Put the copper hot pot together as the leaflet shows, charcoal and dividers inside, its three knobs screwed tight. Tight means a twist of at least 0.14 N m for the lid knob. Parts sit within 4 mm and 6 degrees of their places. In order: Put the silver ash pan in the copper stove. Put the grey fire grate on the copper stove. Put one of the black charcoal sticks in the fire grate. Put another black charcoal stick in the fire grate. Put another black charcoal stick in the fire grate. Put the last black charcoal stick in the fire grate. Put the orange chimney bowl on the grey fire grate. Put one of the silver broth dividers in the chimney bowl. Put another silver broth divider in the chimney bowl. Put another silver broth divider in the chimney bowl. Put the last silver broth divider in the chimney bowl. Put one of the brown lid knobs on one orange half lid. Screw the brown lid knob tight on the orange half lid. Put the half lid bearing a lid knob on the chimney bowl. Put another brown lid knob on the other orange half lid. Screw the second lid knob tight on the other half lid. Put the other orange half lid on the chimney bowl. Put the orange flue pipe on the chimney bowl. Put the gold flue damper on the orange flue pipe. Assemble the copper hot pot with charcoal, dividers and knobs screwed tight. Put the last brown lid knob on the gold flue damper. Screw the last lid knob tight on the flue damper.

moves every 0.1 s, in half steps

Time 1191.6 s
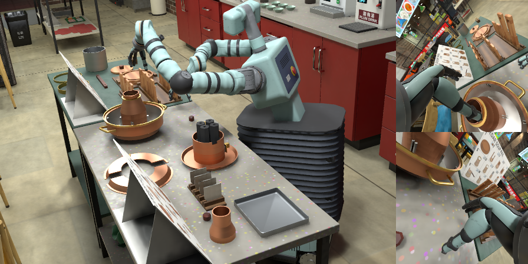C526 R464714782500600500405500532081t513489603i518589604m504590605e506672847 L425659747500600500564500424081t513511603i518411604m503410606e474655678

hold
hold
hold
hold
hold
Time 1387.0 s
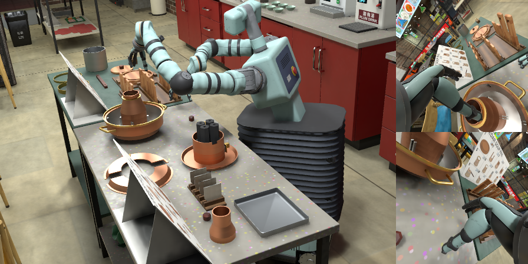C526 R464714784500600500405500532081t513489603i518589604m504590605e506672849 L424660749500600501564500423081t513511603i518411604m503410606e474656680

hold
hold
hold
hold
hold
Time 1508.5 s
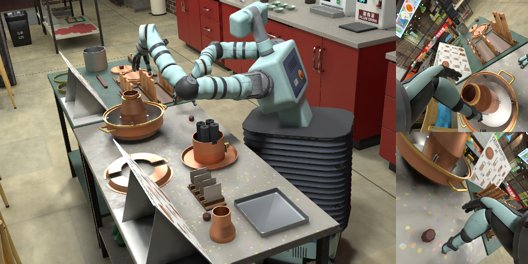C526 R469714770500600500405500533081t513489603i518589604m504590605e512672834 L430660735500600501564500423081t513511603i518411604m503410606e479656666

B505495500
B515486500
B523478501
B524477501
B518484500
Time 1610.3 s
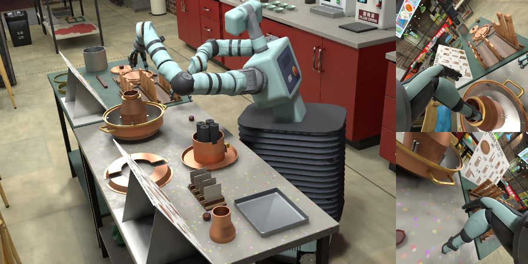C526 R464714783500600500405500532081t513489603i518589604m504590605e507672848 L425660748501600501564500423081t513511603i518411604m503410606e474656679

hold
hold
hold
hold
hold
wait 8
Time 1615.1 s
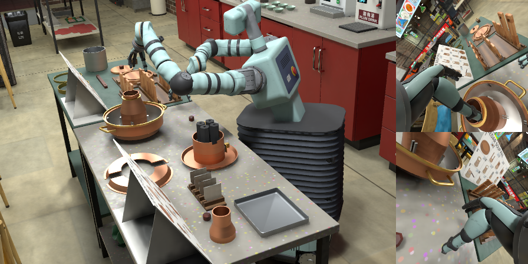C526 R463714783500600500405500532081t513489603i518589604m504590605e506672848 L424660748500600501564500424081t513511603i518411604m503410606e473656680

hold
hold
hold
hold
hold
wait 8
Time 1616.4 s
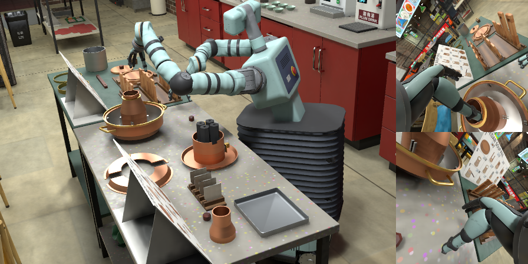C526 R463714783500600500405500532081t513489603i518589604m504590605e506672848 L424660748501600501564500424081t513511603i518411604m503410606e473656680

B496504500
B487513500
B479522500
B475525500
B478521500
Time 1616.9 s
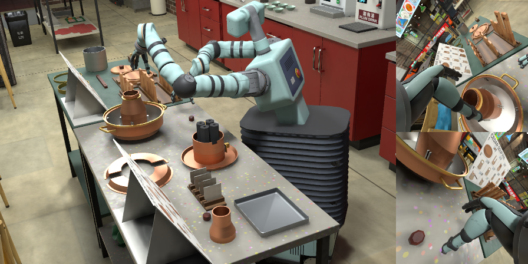C526 R468714772500600500405500532081t513489603i518589604m504590605e510672837 L428660737500600501564500424081t513511603i518411604m503410606e478656669

B489511500
hold
hold
hold
hold
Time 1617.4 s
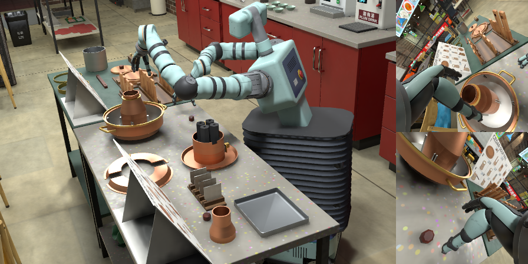C526 R468715771500600499405501532081t513489603i518589604m504590605e511673834 L429661736501600500564499423081t513511603i518411604m503410606e479656666

hold
hold
hold
hold
hold
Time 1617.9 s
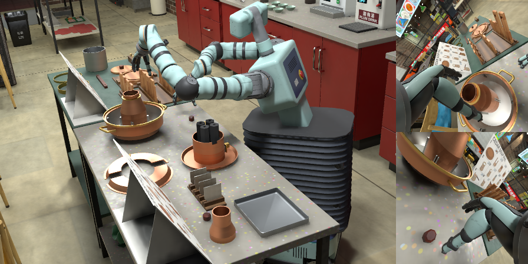C526 R469714769500600500405500532081t513489603i518589604m504590605e511672834 L429660734501600500564500424081t513511603i518411604m503410606e479656666

hold
L504496499
hold
B502498500
B509490500
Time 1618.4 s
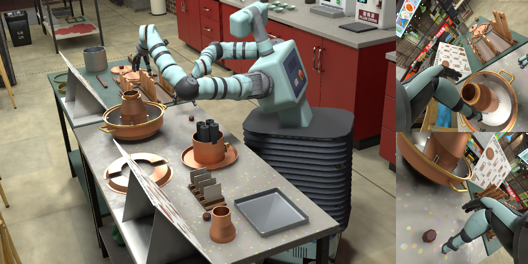C526 R469714769500600500405500532081t513489603i518589604m504590605e511672834 L430660734500600501564500424081t513511603i518411604m503410606e479656666

B519480500
B525475501
B523477501
B513486500
hold
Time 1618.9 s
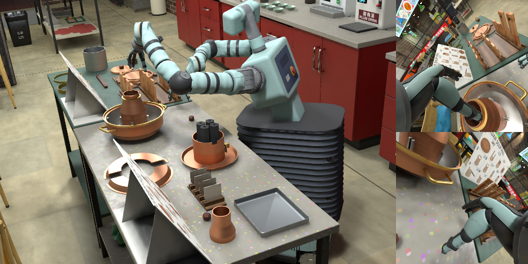C526 R462715785501600499405501532081t513489603i518589604m504590605e506672848 L423661751501600499565499424081t513511603i518411604m503410606e474656679

hold
hold
hold
hold
hold
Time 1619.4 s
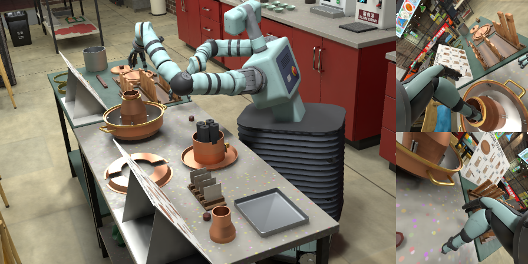C526 R463714783500600500405500532081t513489603i518589604m504590605e506673848 L424660748501600501565500424081t513511603i518411604m503410606e474656680

hold
hold
hold
hold
hold
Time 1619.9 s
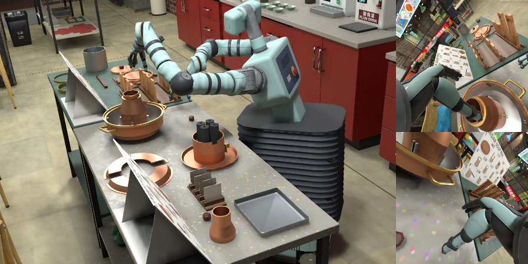C526 R463714783500600500405500532081t513489603i518589604m504590605e506672848 L424660748501600501565500424081t513511603i518411604m503410606e474656679

hold
hold
hold
hold
hold
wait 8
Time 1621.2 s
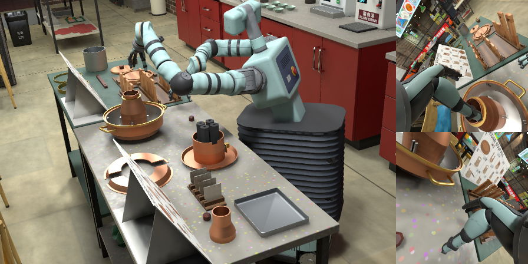C526 R463714783500600500405500532081t513489603i518589604m504590605e506672848 L424660748501600501565500424081t513511603i518411604m503410606e474656679

B495505500
B485514499
B476523498
B473525498
B478521498
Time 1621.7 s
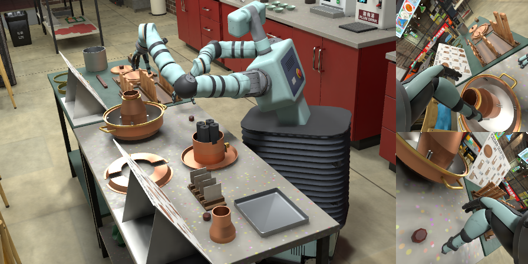C526 R468714774500600500405500532081t513489603i518589604m504590605e511672837 L428660739500600500564500423081t513511603i518411604m503410606e479656668

B488511499
hold
hold
hold
hold
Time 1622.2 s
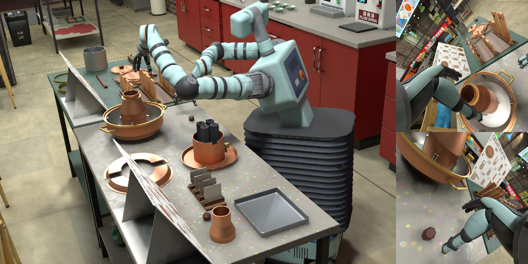C526 R470715770500600499406501533081t513489603i518589604m504590605e513673834 L430661736501600500564499423081t513511603i518411604m503410606e480656666

hold
hold
hold
hold
hold
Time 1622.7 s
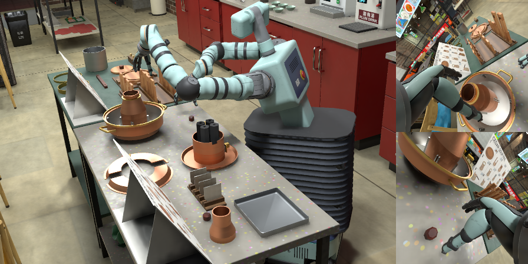C526 R470714769500600500406500533081t513489603i518589604m504590605e513672833 L431660734501600500564500423081t513511603i518411604m503410606e480656665

hold
hold
hold
B501499500
B509492501
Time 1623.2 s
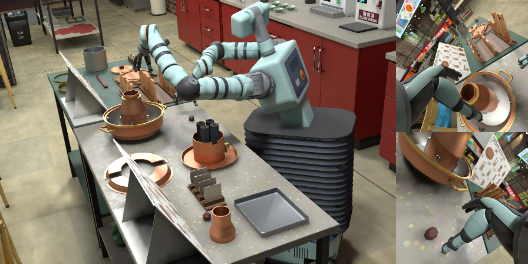C526 R470714769500600500406500533081t513489603i518589604m504590605e513672834 L431660734501600501564500423081t513511603i518411604m503410606e480656665

B519481502
B525475502
B525476501
B517483501
hold
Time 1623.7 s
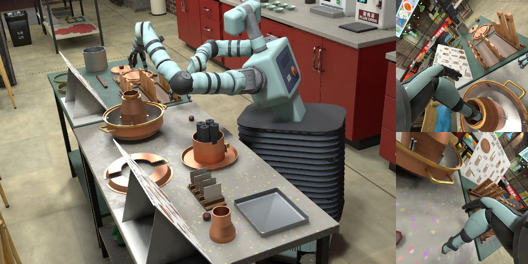C526 R464715784500600499405501532081t513489603i518589604m504590605e507672848 L424661749501600500564499424081t513511603i518411604m503410606e474656679

hold
hold
hold
hold
hold
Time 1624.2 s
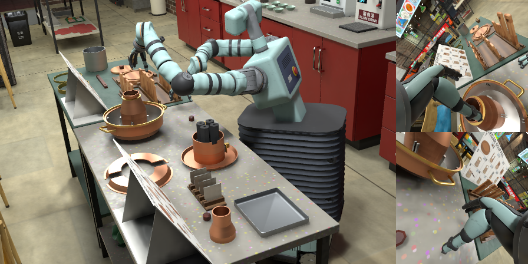C526 R464714783500600500405500532081t513489603i518589604m504590605e507672848 L425660748501600500565500424081t513511603i518411604m503410606e474656679

hold
hold
hold
hold
hold
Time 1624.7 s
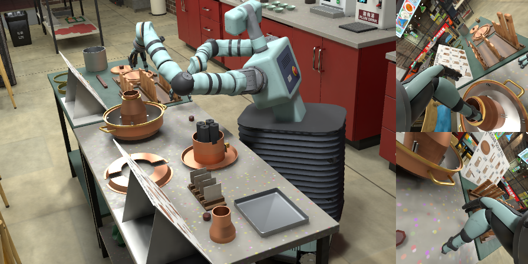C526 R464714783500600500405500532081t513489603i518589604m504590605e507672848 L425660748501600501565500424081t513511603i518411604m503410606e474656679

hold
hold
hold
hold
hold
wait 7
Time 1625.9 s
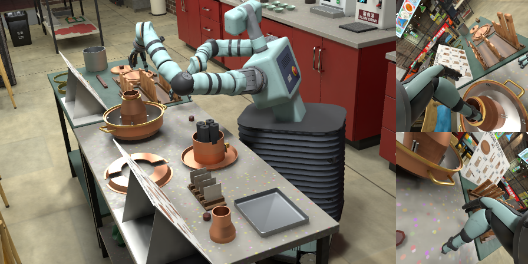C526 R464714783500600500405500532081t513489603i518589604m504590605e507672848 L425660748501600501565500424081t513511603i518411604m503410606e474656679

B498502500
B491510499
B481520498
B476525498
B478523499
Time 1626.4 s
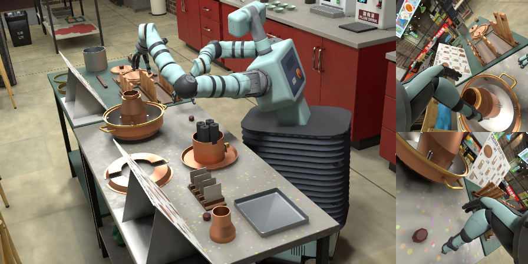C526 R468714774500600500405500533081t513489603i518589604m504590605e510672838 L429660739500600500564500423081t513511603i518411604m503410606e478656670

B487514500
hold
hold
hold
hold
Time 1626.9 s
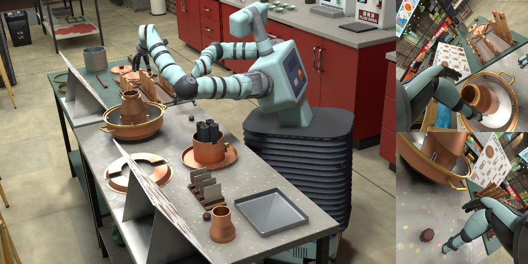C526 R469715771500600499406501533081t513489603i518589604m504590605e512673835 L429661736501600500564499423081t513511603i518411604m503410606e479656666

hold
hold
hold
hold
hold
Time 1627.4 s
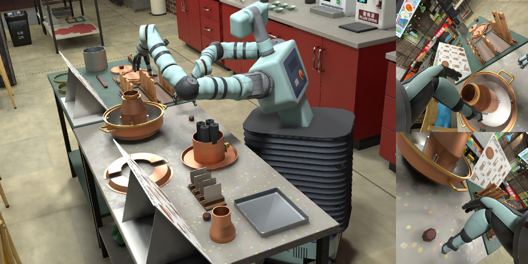C526 R469714770500600500405500533081t513489603i518589604m504590605e512672834 L430660735501600500564500423081t513511603i518411604m503410606e479656666

hold
hold
hold
B501499500
B507492500
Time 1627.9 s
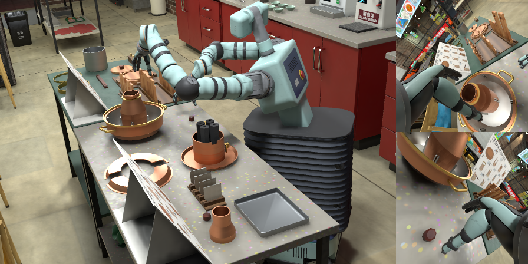C526 R469714770500600500405500533081t513489603i518589604m504590605e512672834 L430660735500600501564500423081t513511603i518411604m503410606e479656666

B517482501
B524475501
B523476501
B516483500
hold
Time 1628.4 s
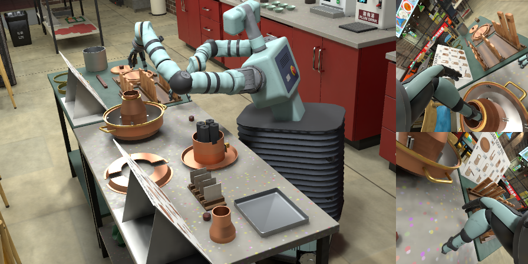C526 R463715785501600499405501532081t513489603i518589604m504590605e507672848 L424661751501600500564499423081t513511603i518411604m503410606e474656680

hold
hold
hold
L496502512
hold
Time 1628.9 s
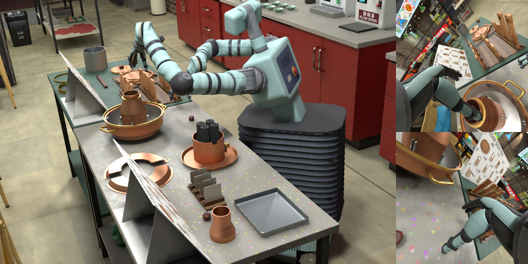C526 R464714784500600500405500532081t513489603i518589604m504590605e507672848 L424661749501600500564500423081t513511603i518411604m503410606e474656680

hold
hold
hold
hold
hold
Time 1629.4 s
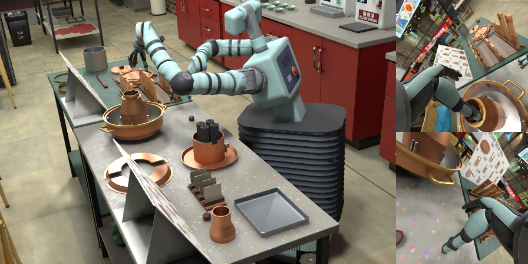C526 R464714783500600500405500532081t513489603i518589604m504590605e507672848 L425660749501600501564500423081t513511603i518411604m503410606e474656680

hold
hold
hold
hold
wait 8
B498503500
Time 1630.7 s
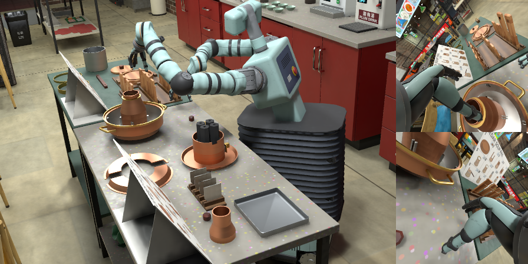C526 R464714783500600500405500532081t513489603i518589604m504590605e507672848 L425660749501600501564500423081t513511603i518411604m503410606e474656680

B490511500
B480520500
B475526500
B477524500
B486514500
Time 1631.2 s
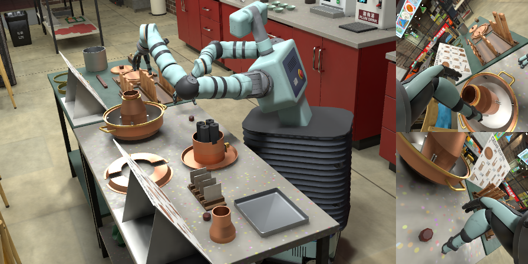C526 R470714769500600501405499532081t513489603i518589604m504590605e512672835 L431660734500600501564501423081t513511603i518411604m503410606e479656666

hold
hold
hold
hold
hold
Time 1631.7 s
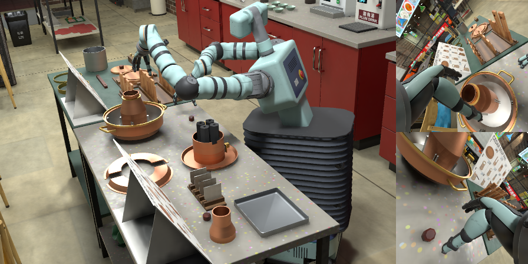C526 R469714769500600500405500532081t513489603i518589604m504590605e512672834 L430660735501600500564500423081t513511603i518411604m503410606e480656665

hold
hold
hold
hold
hold
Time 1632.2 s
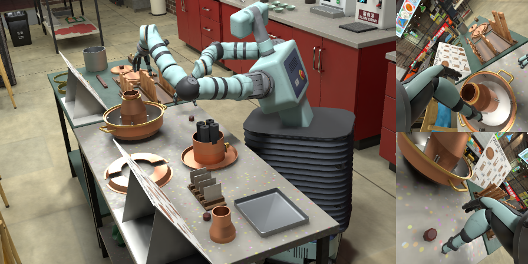C526 R469714769500600500405500532081t513489603i518589604m504590605e512672834 L430660734501600500564500423081t513511603i518411604m503410606e480656665

hold
hold
hold
hold
B505495500
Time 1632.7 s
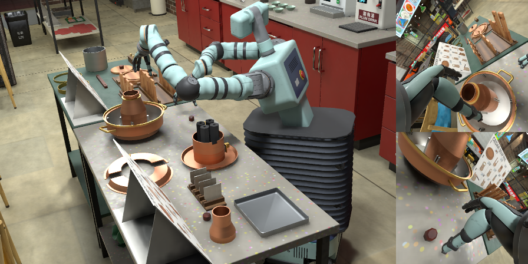C526 R470714769500600500405500532081t513489603i518589604m504590605e512672834 L430660734501600501564500423081t513511603i518411604m503410606e480656665

B515485501
B523477501
B525475501
B520480501
hold
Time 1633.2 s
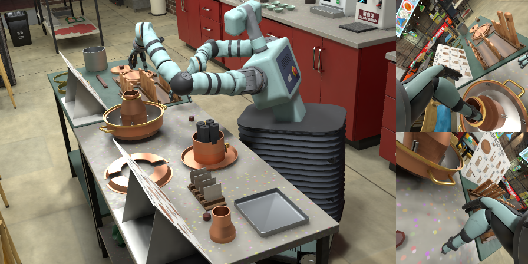C526 R463715784501600499405501532081t513489603i518589604m504590605e506673847 L424661750501600500565499424081t513511603i518411604m503410606e474656679

hold
hold
hold
hold
hold
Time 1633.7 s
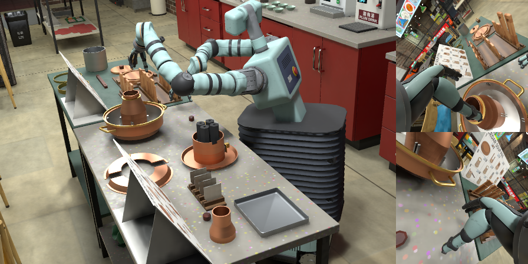C526 R464714782500600500405500532081t513489603i518589604m504590605e506672847 L425660747501600501565500424081t513511603i518411604m503410606e474656679

hold
hold
hold
hold
hold
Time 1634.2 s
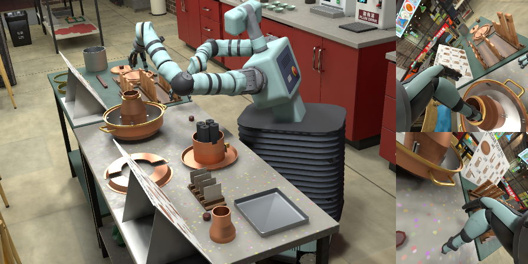C526 R464714782500600500405500532081t513489603i518589604m504590605e506672847 L425660747500600501565500424081t513511603i518411604m503410606e474656679

hold
hold
hold
hold
hold
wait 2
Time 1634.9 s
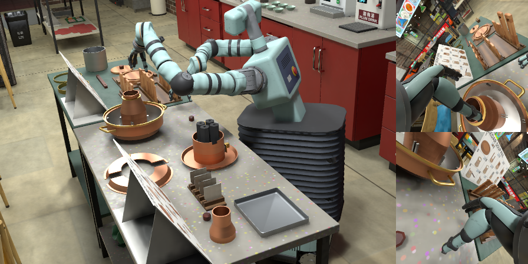C526 R464714783500600500405500532081t513489603i518589604m504590605e506672847 L425660747501600501565500424081t513511603i518411604m503410606e474656679

hold
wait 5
B499502500
B492509500
B484519499
B479526499
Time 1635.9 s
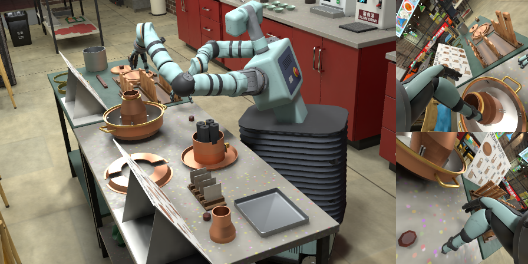C526 R466714777500600499405500532081t513489603i518589604m504590605e508672842 L427660742501600500564500424081t513511603i518411604m503410606e476656674

B480524499
B488514500
hold
hold
hold
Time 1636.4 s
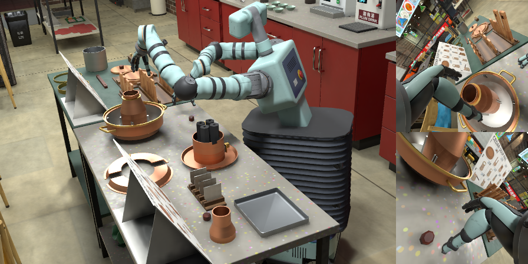C526 R467715771500600499405501532081t513489603i518589604m504590605e511673835 L428661736501600500564499423081t513511603i518411604m503410606e478656666

hold
hold
hold
hold
hold
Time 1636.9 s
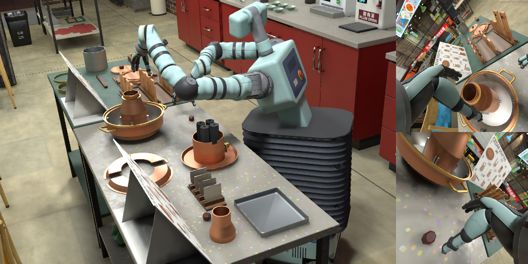C526 R468714769500600500405500532081t513489603i518589604m504590605e511672834 L429660734501600501565500424081t513511603i518411604m503410606e478656666

hold
hold
hold
hold
hold
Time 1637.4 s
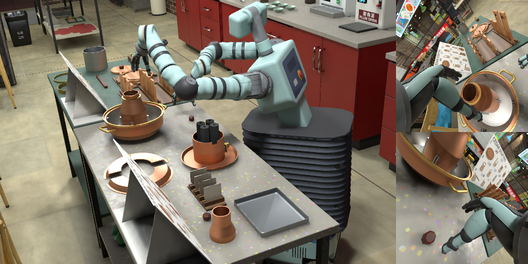C526 R468714769500600500405500532081t513489603i518589604m504590605e510672834 L429660734501600501565500424081t513511603i518411604m503410606e478656666

B504494500
B513484500
B520476501
B521474500
B516481500
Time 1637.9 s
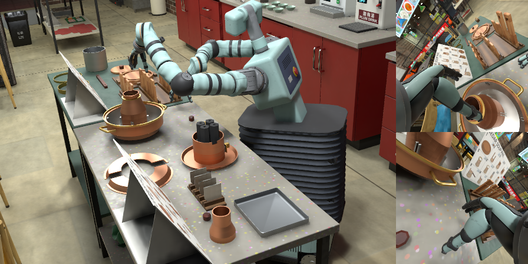C526 R464715783500600499405501532081t513489603i518589604m504590605e507673846 L424661749501600500564499424081t513511603i518411604m503410606e475656677

hold
hold
hold
hold
hold
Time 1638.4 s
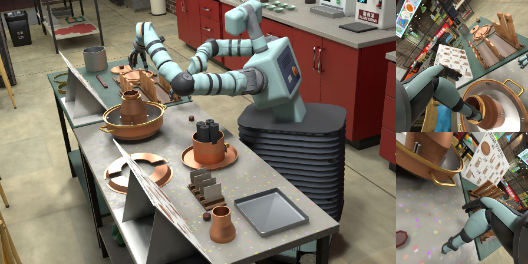C526 R464714782500600500405500532081t513489603i518589604m504590605e506672847 L425660746500600501565501424081t513511603i518411604m503410606e474656679

hold
hold
hold
hold
hold
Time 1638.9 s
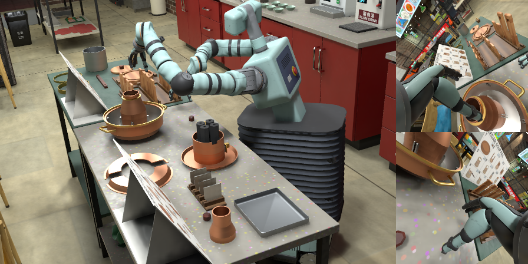C526 R464714783500600500405500532081t513489603i518589604m504590605e506672847 L425660747500600501565500424081t513511603i518411604m503410606e474656679

hold
hold
hold
hold
hold
hold
